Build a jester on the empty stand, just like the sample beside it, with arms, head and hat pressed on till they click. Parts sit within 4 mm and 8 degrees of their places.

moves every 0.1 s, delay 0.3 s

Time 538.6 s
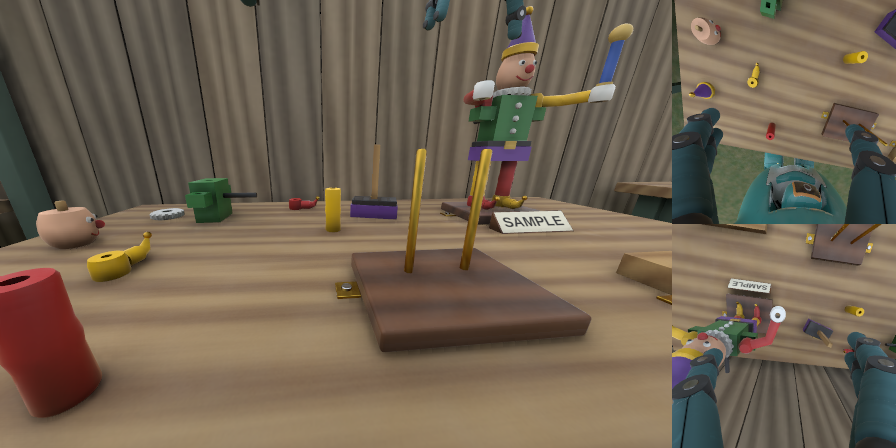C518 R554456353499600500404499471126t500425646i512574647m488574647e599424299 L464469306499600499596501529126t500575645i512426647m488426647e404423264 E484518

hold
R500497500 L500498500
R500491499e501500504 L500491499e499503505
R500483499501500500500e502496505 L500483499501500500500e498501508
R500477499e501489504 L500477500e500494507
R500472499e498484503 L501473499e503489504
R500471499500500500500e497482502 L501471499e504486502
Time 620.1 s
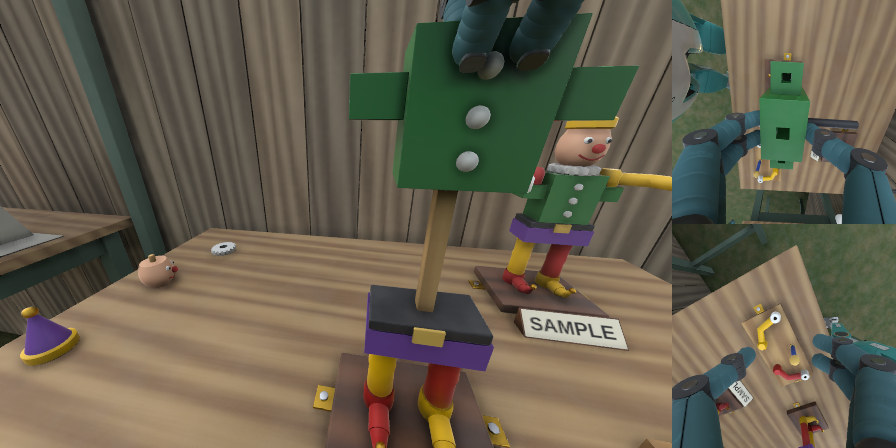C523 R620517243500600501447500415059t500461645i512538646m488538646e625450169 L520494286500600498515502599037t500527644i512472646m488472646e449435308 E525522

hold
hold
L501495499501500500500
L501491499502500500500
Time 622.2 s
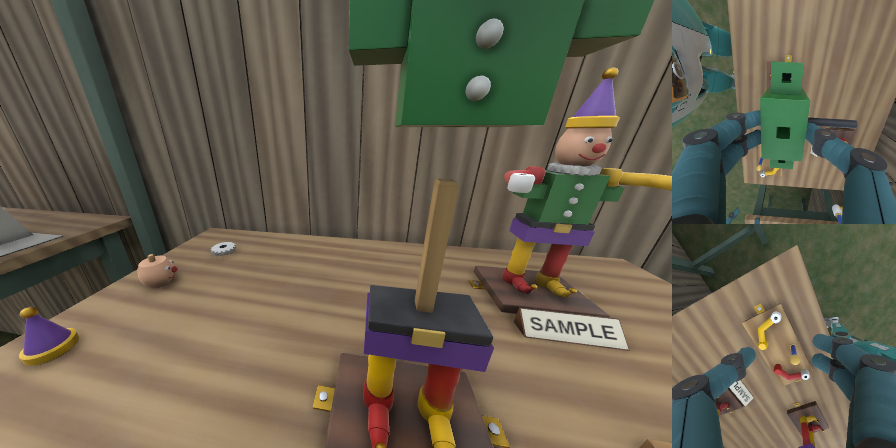C523 R620516243500600501447501415059t500461645i512538646m488538646e625449169 L520485287499600496515504599038t500527644i512472646m488472647e448432307 E525522

L499503500
L500504500
L500505500
L500506500
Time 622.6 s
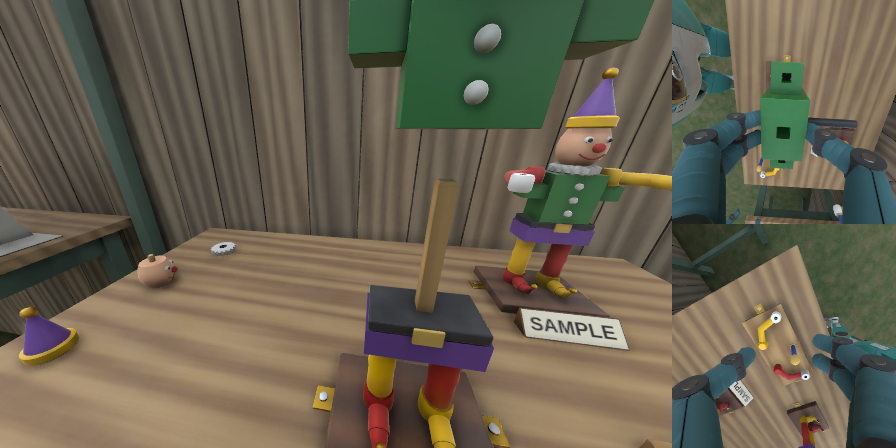C523 R620516243500600501447501415059t500461645i512538646m488538646e625449169 L520486287499600497516503599038t500527644i512472646m488472647e448432307 E525522

L500507500
L500507500
L500504500
L500501500
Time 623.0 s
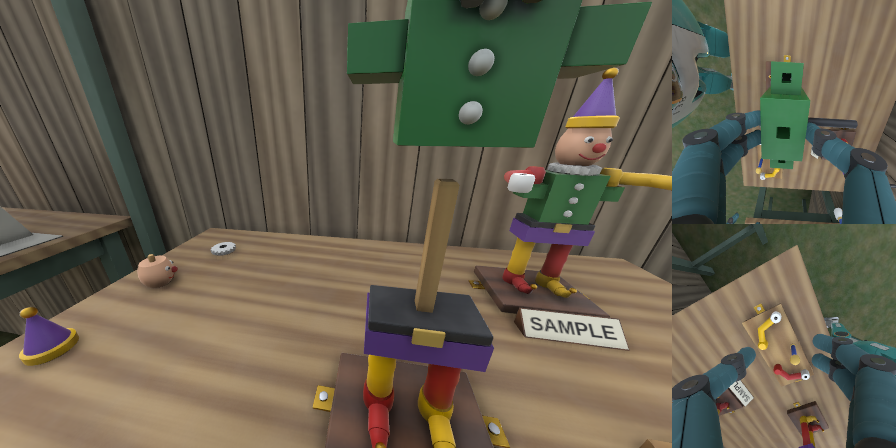C523 R620516243500600501447501415059t500461645i512538646m488538646e625449169 L520488287499600497516503599038t500527644i512472646m488472647e448433307 E525522

hold
hold
L500507500
L500515499
L500521499
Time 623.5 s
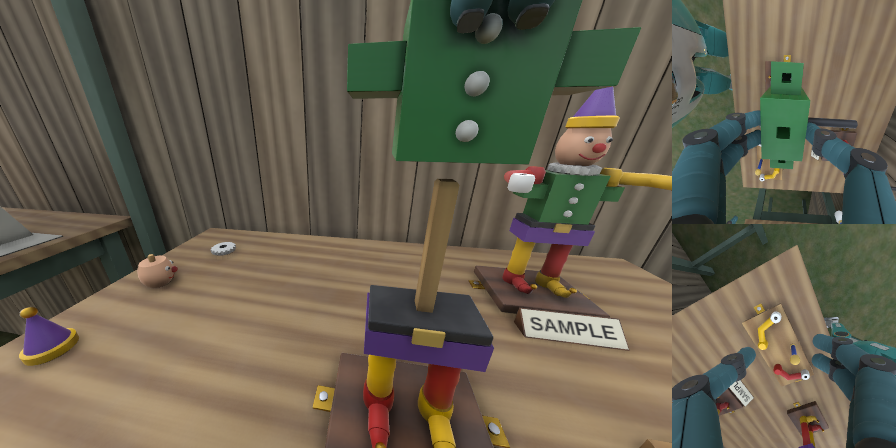C523 R620516243500600501447501415059t500461645i512538646m488538646e625449169 L520490287499600497516503599038t500527644i512472646m488472647e448434308 E525522

L501523500500499499500
L500524500
L500524500
L500524500
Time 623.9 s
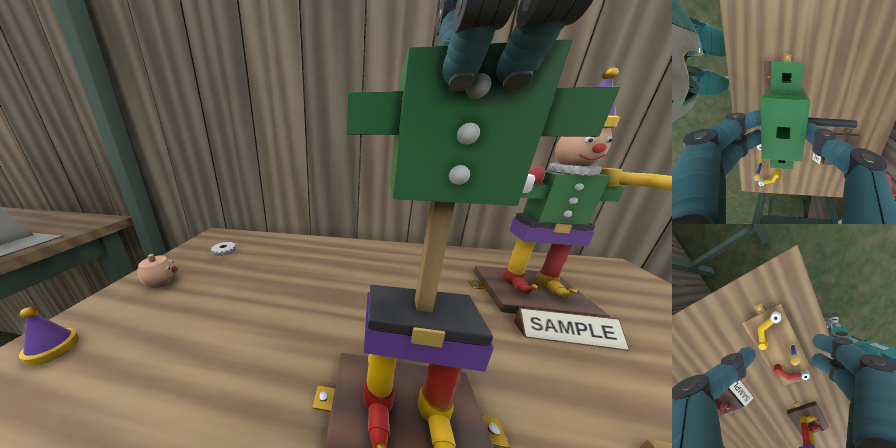C523 R620516243500600501447501415059t500461645i512538646m488538646e625449169 L520497287499600497516503599038t500527644i512472646m488472647e449437309 E525522

L500523500e502508503
L501519500e502506502
L501515500
L500508500
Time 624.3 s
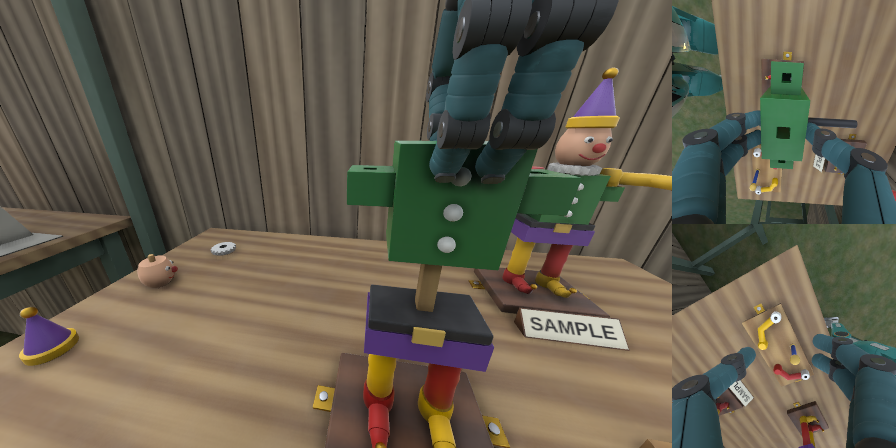C523 R620516243500600501447501415059t500461645i512538646m488538646e625449169 L520508287499600497516503599038t500527644i512472646m488472647e449442311 E525522

L500503500
hold
hold
hold
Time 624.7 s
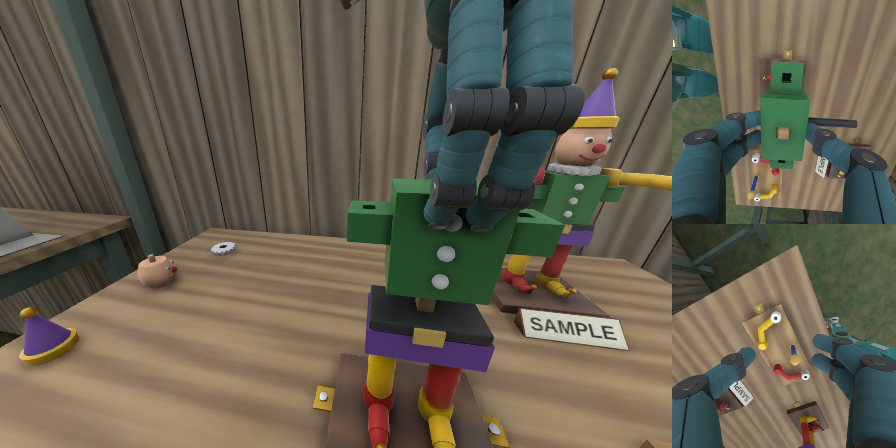C523 R620516243500600501447501415059t500461645i512538646m488538646e625449169 L520513287499600497516503599038t500527644i512472646m488472647e450444312 E525522

hold
hold
hold
hold
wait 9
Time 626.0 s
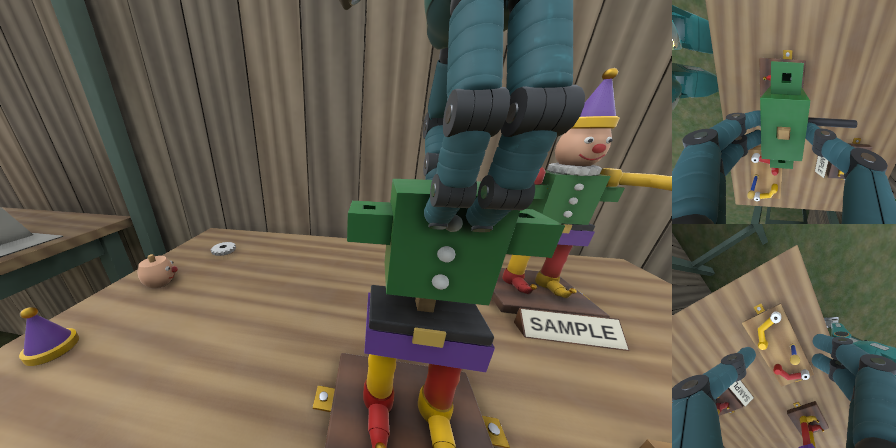C523 R620516243500600501447501415059t500461645i512538646m488538646e625449169 L520513287499600497516503599038t500527644i512472646m488472647e450444312 E525522

hold
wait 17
L500492500
L500484500
L500479500
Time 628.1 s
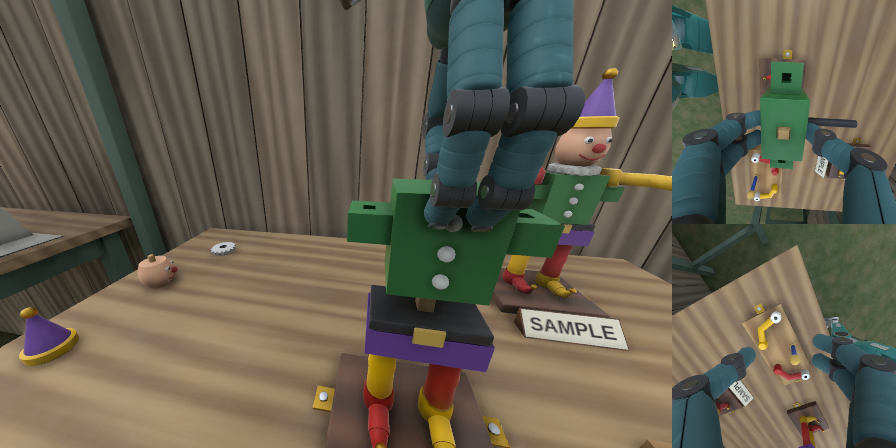C523 R620516243500600501447501415059t500461645i512538646m488538646e625450169 L520513287499600497516503599038t500527644i512472646m488472647e450444312 E525522

L499478500
L499478500
L500478500
L500478500
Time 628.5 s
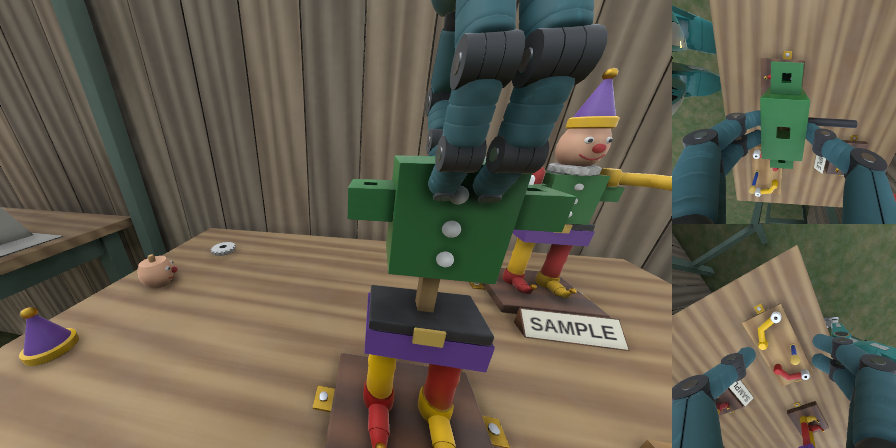C523 R620516243500600501447501415059t500461645i512538646m488538646e625450169 L520508287500600497516503599038t500527644i512472646m488472647e449442311 E525522

L500478500500500499500
L500478499
L499479500500501499500
L496482500
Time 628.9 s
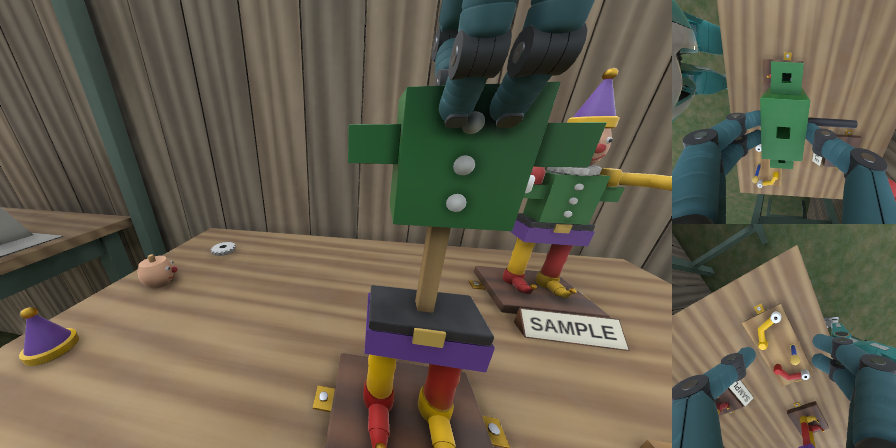C523 R620516243500600501447501415059t500461645i512538646m488538646e625449169 L520498287500600497516503599038t500527644i512472646m488473647e448438309 E525522

L493487501
L494493501
hold
hold
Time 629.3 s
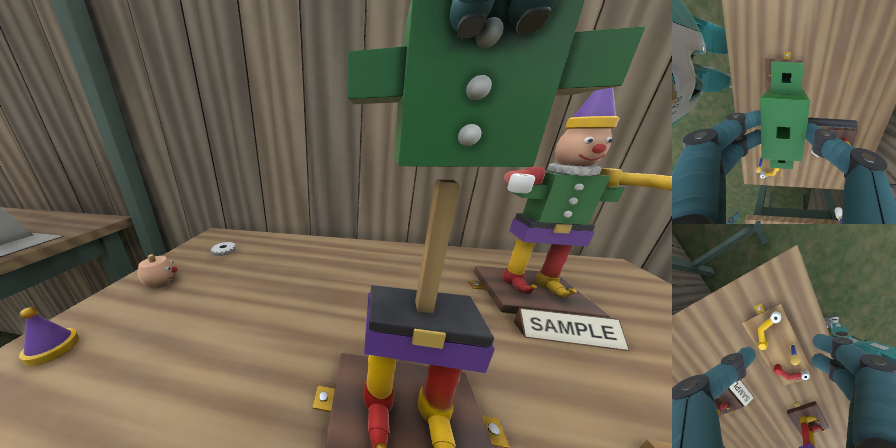C523 R620516243500600501447501415059t500461645i512538646m488538646e625450169 L519490287501600497517503599038t500527644i512472646m488473647e446434308 E525522

hold
L502503499
L504507499500500501500
L505509498500500502500
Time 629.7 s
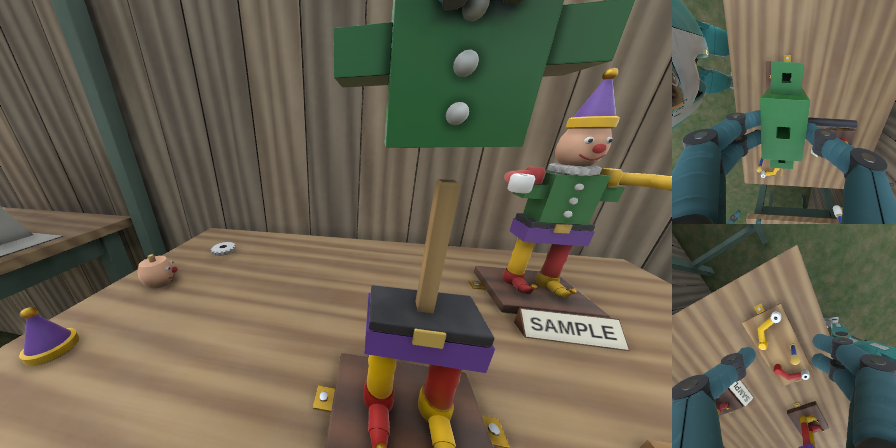C523 R620516243500600501447501415059t500461645i512538646m488538646e625449169 L518488287501600497517503599038t500527644i512472646m488473647e445434307 E525522

L506509499
L504507499
L501505500
L499505500
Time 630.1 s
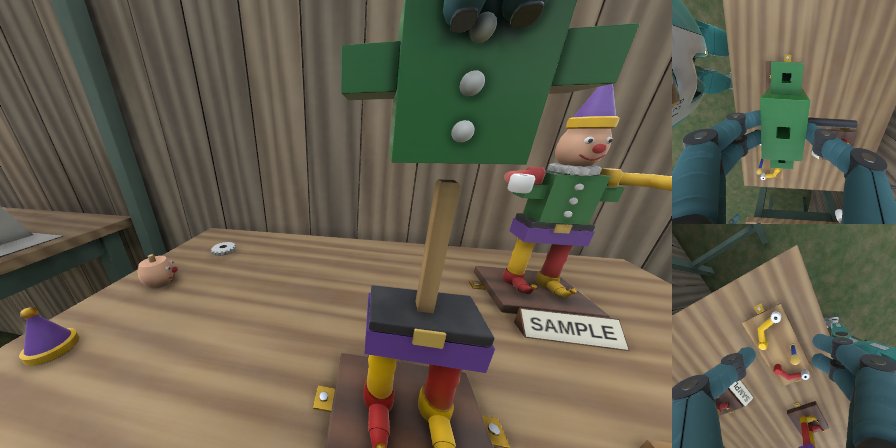C523 R620516243500600501447501415059t500461645i512538646m488538646e625449169 L519490287500600497517503599038t500527644i512472646m488473647e447435308 E525522

L499507500
L500512500
L500518500
L500522500e502507503
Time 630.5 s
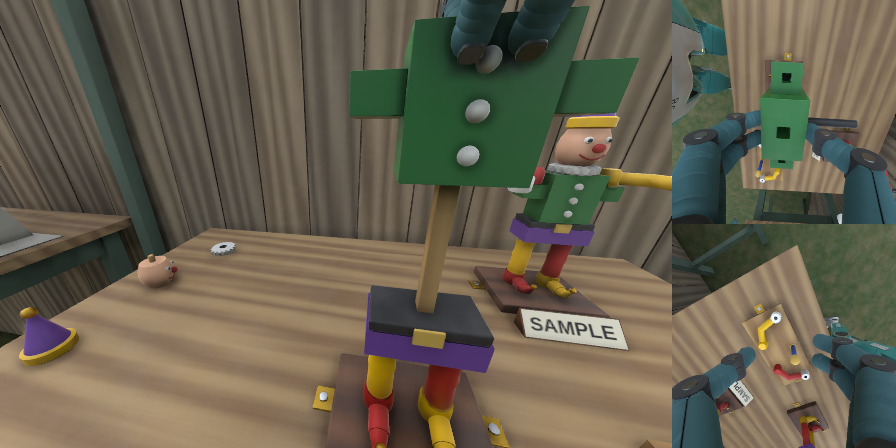C523 R620516243500600501447501415059t500461645i512538646m488538646e625450169 L520493287499600497516503599038t500527644i512472646m488473647e448436308 E525522

L500524500e502508503
L500525500e503510504
L500525500
L500527500
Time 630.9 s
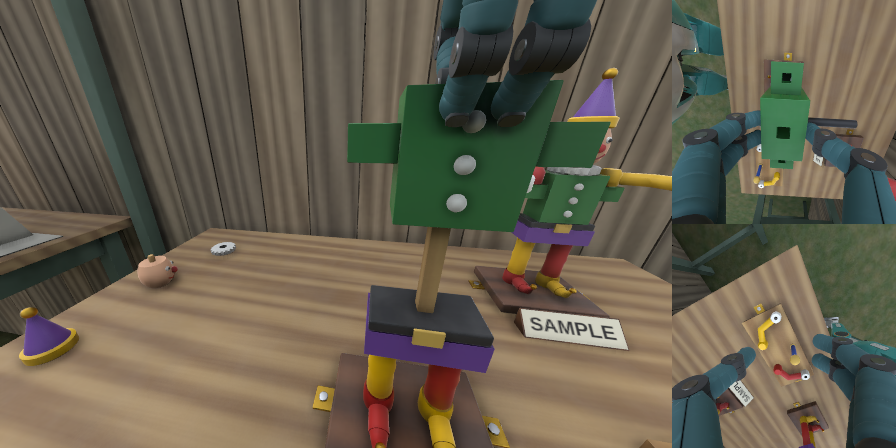C523 R620516243500600501447501415059t500461645i512538646m488538646e625449169 L520501287499600497517503599038t500527644i512472646m488473647e449439310 E525522

L500524500
L500522499
L500517500
L500509500
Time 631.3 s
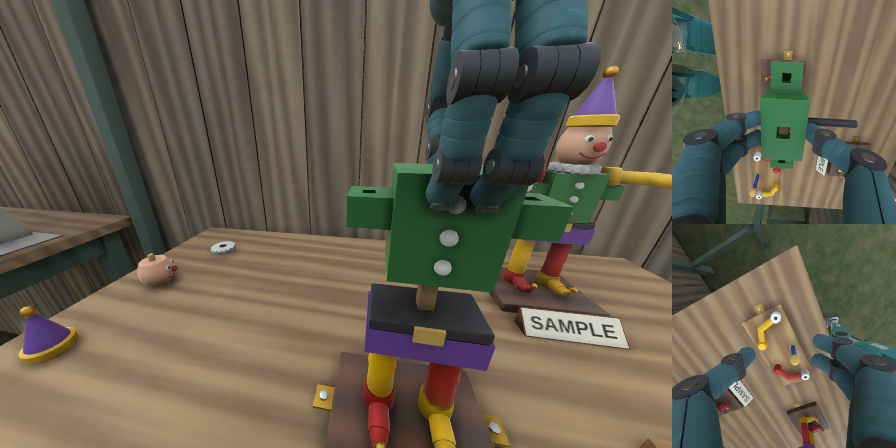C523 R620516243500600501447501415059t500461645i512538646m488538646e625449169 L520511287499600497517503599038t500527644i512472646m488473647e450443312 E525522

hold
hold
hold
L500500500t500486496i500511498m500511498
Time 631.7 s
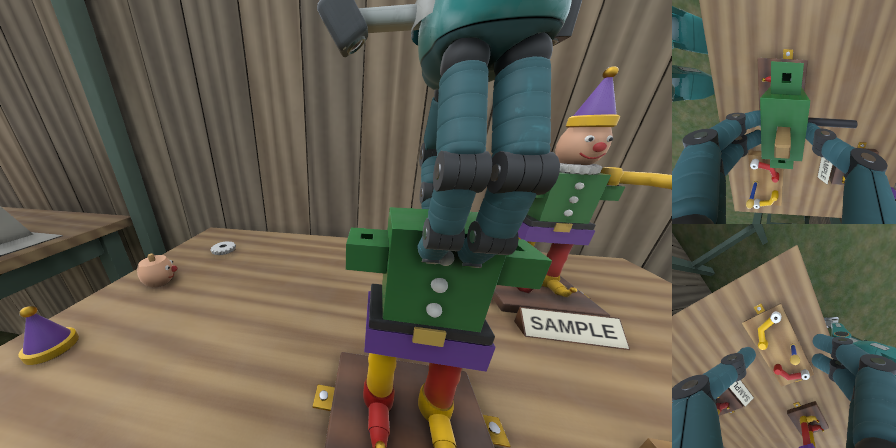C523 R620516243500600501447501415059t500461645i512538646m488538646e625449169 L520519287499600497516503599038t500527644i512472646m488473647e451447313 E525522

Lt500501500i500501500m500501500
Lt500501500i500499500m500499500
Lt500502500i500497500m500497500
Lt500503500i500496500m500496500
Lt500508500i500492500m500492500
Lt500514501i500487500m500487500
Lt500511501i500489500
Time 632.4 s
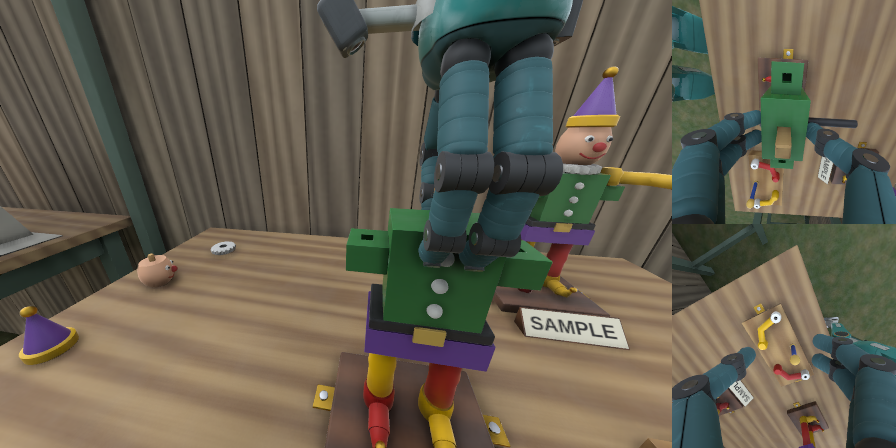C523 R620516243500600501447501415059t500461645i512538646m488538646e625449169 L520519287499600497517503599043t500530645i512470647m488470647e451447313 E525522

hold
hold
hold
hold
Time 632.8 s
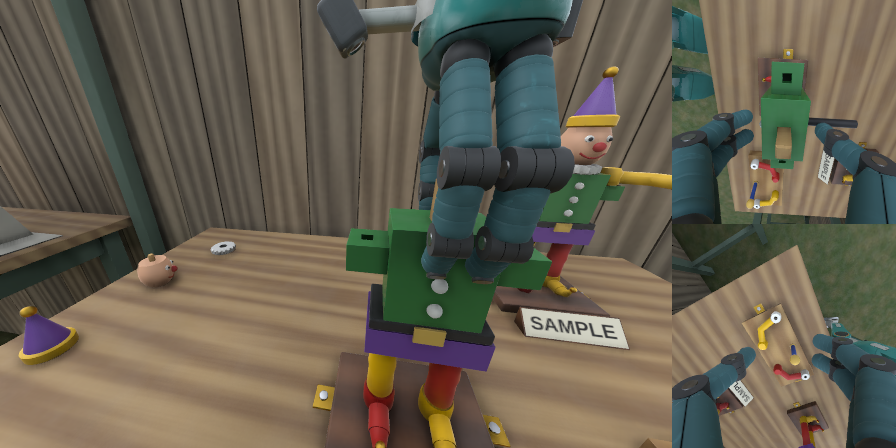C523 R620516243500600501447501415059t500461645i512538646m488538646e625449169 L520519287499600497517503599067t500543646i512459647m488458647e451447313 E525522

L500492501
L499478502
L495465506500498500500
L488460512500496500500
L479469521500492500500
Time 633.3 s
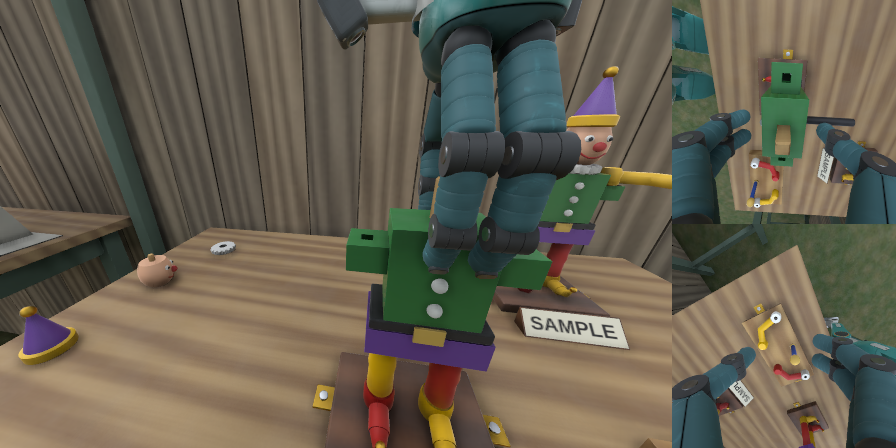C523 R620516243500600501447501415059t500461645i512538646m488538646e625449169 L520516287499600497517503599069t500543646i512457647m488457647e451447313 E525522

L471486530500487501500
L466503534500483501500e460501498
L465513535500481500500
L465518534501480500500
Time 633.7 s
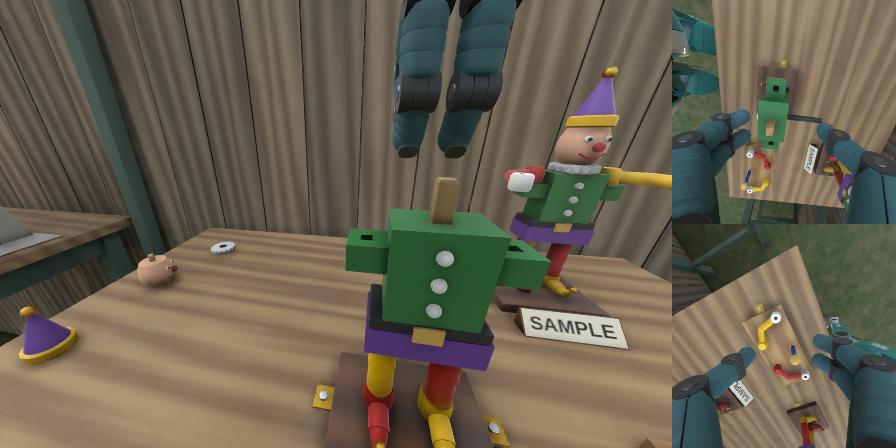C523 R620516243500600501447501415059t500461645i512538646m488538646e625449169 L513502294500600497508503600069t500543646i512457647m488457647e442440311 E525522

L466521534500479501500
L466520534500479500500
L466519534501480500500
L466519534501480500500
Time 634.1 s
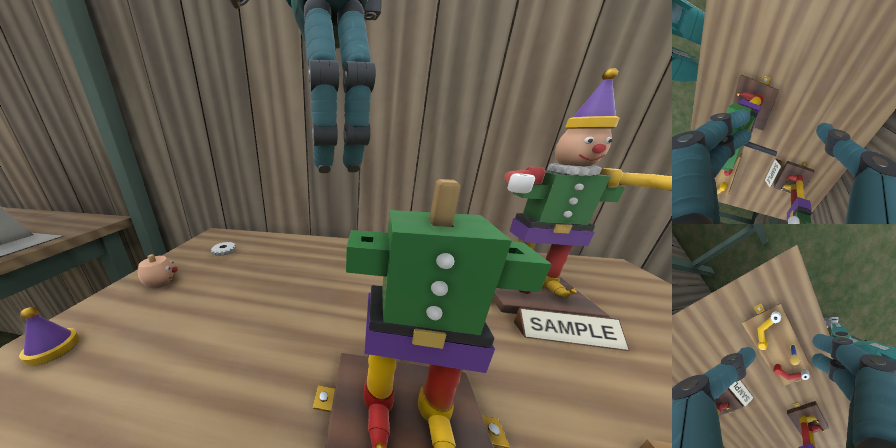C523 R620517243500600501447501415059t500461645i512538646m488538646e625449169 L498509308500600497479503598069t500543646i512457647m488457647e425443310 E525522

L466519534501480501500
L466519533500480501500e478505492
L466519534500480500500
L466519534501479500500
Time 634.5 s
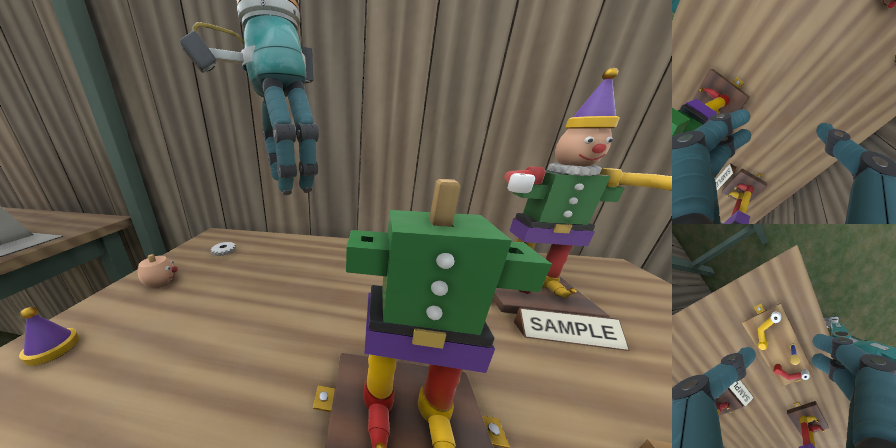C523 R620516243500600501447501415059t500461645i512538646m488538646e625449169 L483517323501600498450502587069t500543646i512457647m488457647e412448307 E525522

L466519534501479501500
L466519534501480501500
L466520534501480500500
L466519534500480500500
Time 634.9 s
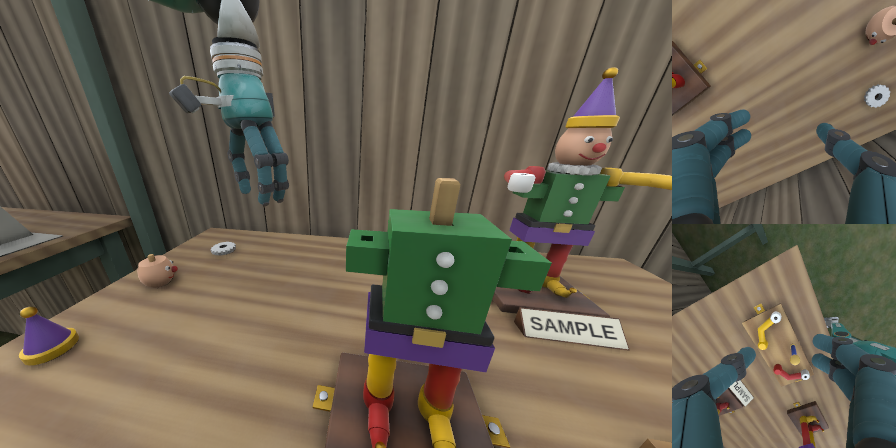C523 R620516243500600501447501415059t500461645i512538646m488538646e625449169 L468525337501600498426502568069t500543646i512457647m488457647e404451304 E525522

L466519534500480500500
L467519534501480501500
L466520533501480501500
L467520533500480501500e507510506
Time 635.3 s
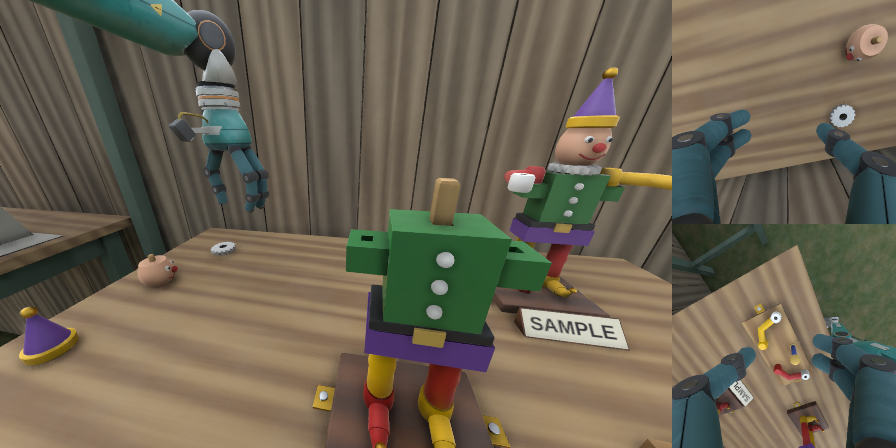C523 R620516243500600501447501415059t500461645i512538646m488538646e625449169 L453533351501600498409501542069t500543646i512457647m488457647e400455303 E525522

L467522533500481500500e510512508
L471526530501485500500
L476534523501489501500
L485536515501493501500
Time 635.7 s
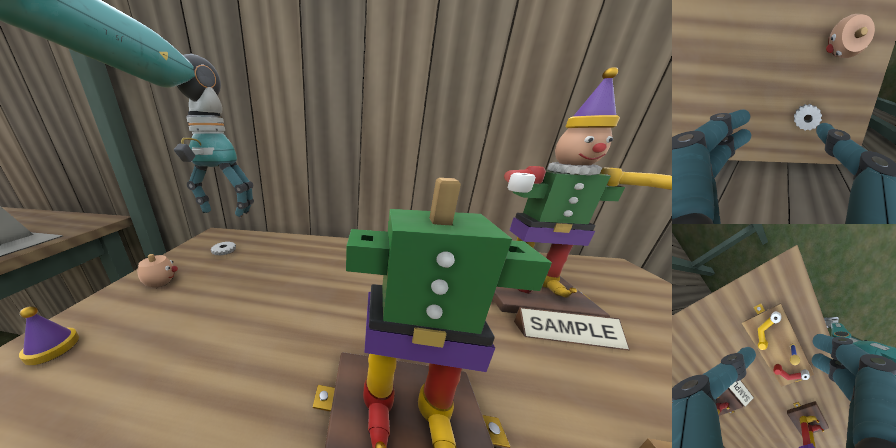C523 R620516243500600501447501415059t500461645i512538646m488538646e625449169 L438542365500600498401500514069t500543646i512457647m488457647e401460305 E525522

L493533508
L498523503
L500511500
hold
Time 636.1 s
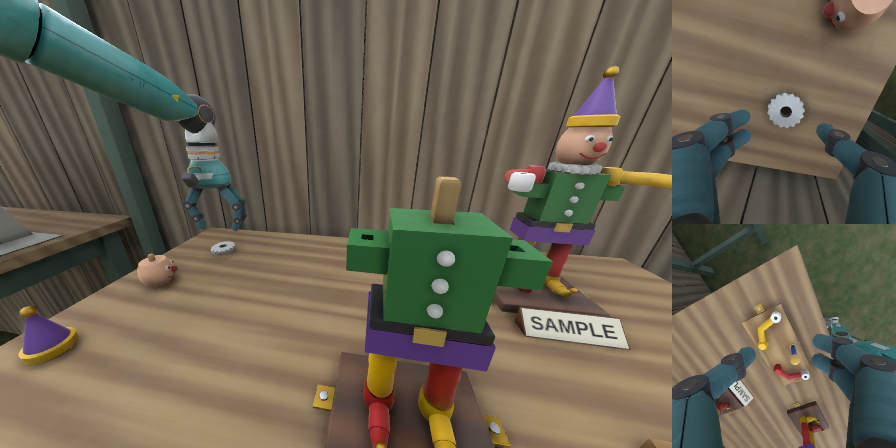C523 R620516243500600501447501415059t500461645i512538646m488538646e625449169 L429556374500600499400500499069t500543646i512457647m488457647e406469309 E525522

hold
L499510499500494500500
L497519498500489500500
L498522498500491500500
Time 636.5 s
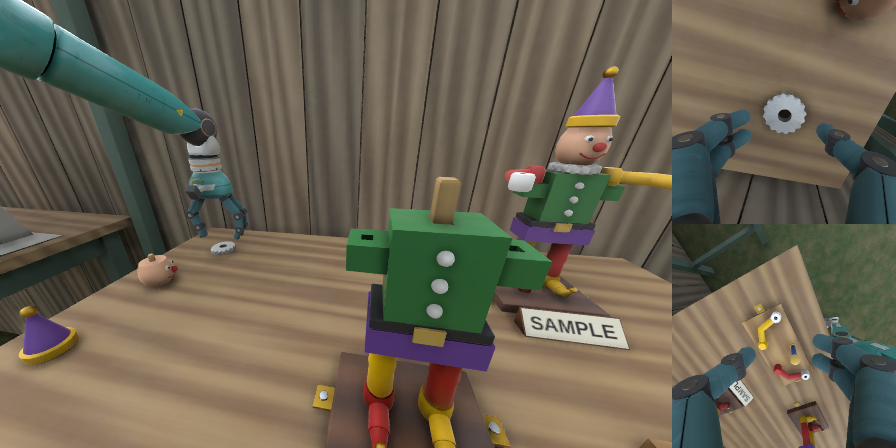C523 R620516243500600501447501415059t500461645i512538646m488538646e625449169 L429560374500600500400500499069t500543646i512457647m488457647e408472310 E525522

L499517500
L500511500500499500500
hold
hold
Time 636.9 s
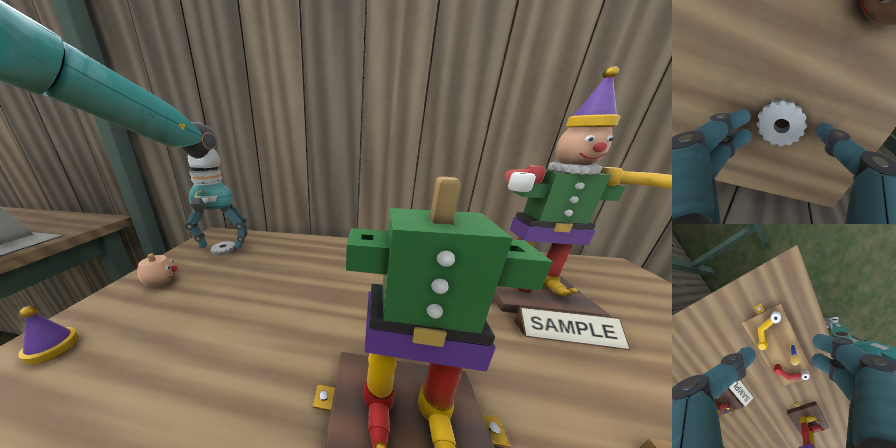C523 R620516243500600501447501415059t500461645i512538646m488538646e625449169 L428568374500600499401500488069t500543646i512457647m488457647e409476310 E525522

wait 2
Lt500496500i500504500m500504500
Lt500495500i500505500m500505500
hold
Lt500495500i500505500m500505500
Lt500495500i500505500m500505500
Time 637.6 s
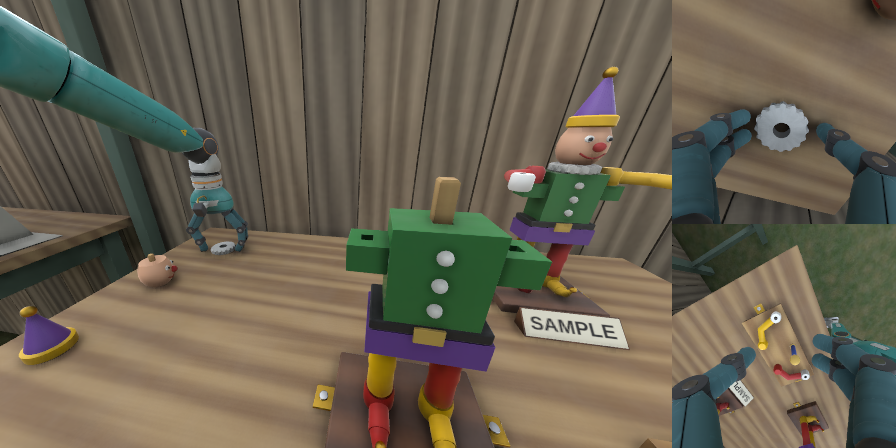C523 R620516243500600501447501415059t500461645i512538646m488538646e625449169 L428569374500600500401500487068t500543646i512457647m488457647e409477310 E525522

Lt500495500i500505500m500505500
Lt500495500i500505500m500505500
Lt500495500i500505500m500505500
Lt500494500i500505500m500505500
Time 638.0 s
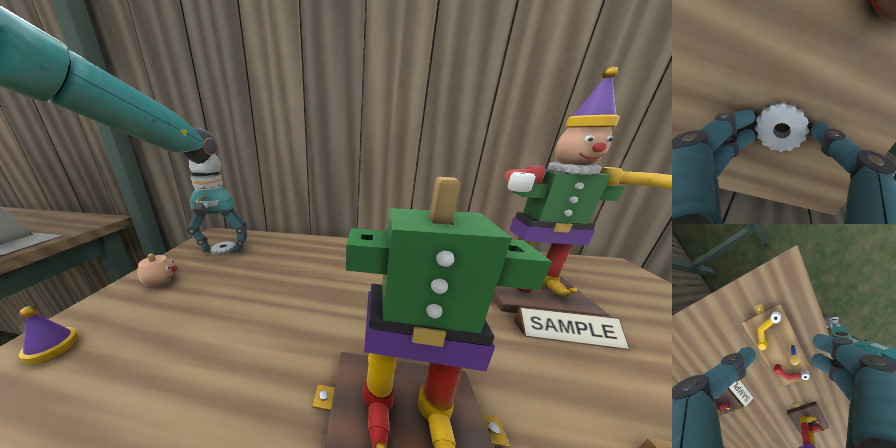C523 R620516243500600501447501415059t500461645i512538646m488538646e625449169 L428569374500600500401500487058t500538646i512463647m488462647e409477310 E525522

Lt500494500i500505500m500505500
Lt500499500i500505500m500501500
L500501500t500495498i500503499m500503499
Lt500491498i500506499m500506499
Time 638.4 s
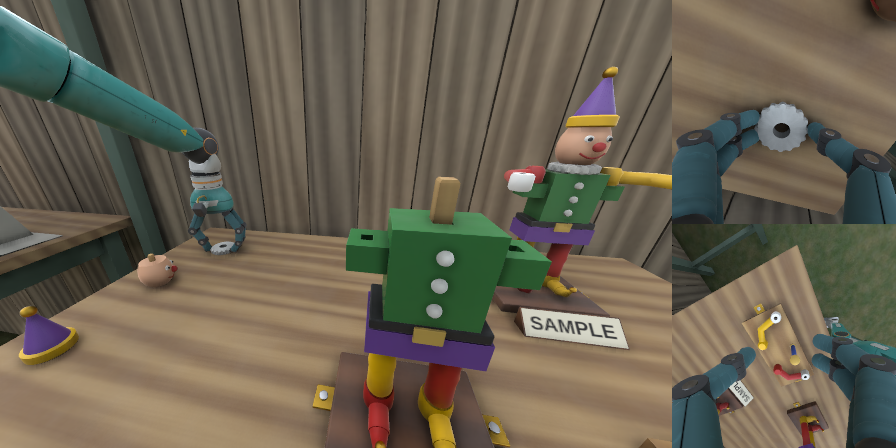C523 R620516243500600501447501415059t500461645i512538646m488538646e625449169 L428569374500600500401500487049t500533646i512467647m488467647e409477310 E525522

Lt500487496i500508498m500509498
L500498500t500488497
L500484499t500488497i500509498m500510498
L502468498500501500500
L507456494500505500500
